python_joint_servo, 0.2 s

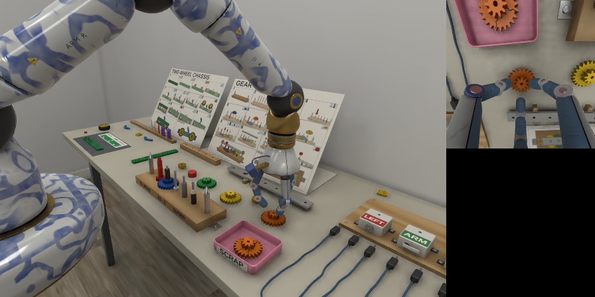R joints 31 48 11 87 -12 47 -74, 546 -211 47, -1 0 -100, 51 86 0, 35, tips 0 -26 147, 22 13 147, -22 13 146. Torso joints 536. Base. Camera 65 -557 415, 62 69 -37, 74 -67 1
arm.servo_j([0.540, 0.839, 0.196, 1.511, -0.203, 0.816, -1.300])
arm.gripper.move(0.035)
arm.move_thumb(0.000, -0.026, 0.147)
arm.move_index(0.022, 0.013, 0.147)
arm.move_middle(-0.022, 0.013, 0.146)
torso.move(0.536)
base.move(0.000, 0.000, 0.000)

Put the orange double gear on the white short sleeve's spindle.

arm.servo_j([0.539, 0.843, 0.195, 1.515, -0.204, 0.808, -1.299])
arm.gripper.move(0.036)
arm.move_index(0.023, 0.012, 0.147)
arm.move_middle(-0.022, 0.012, 0.146)
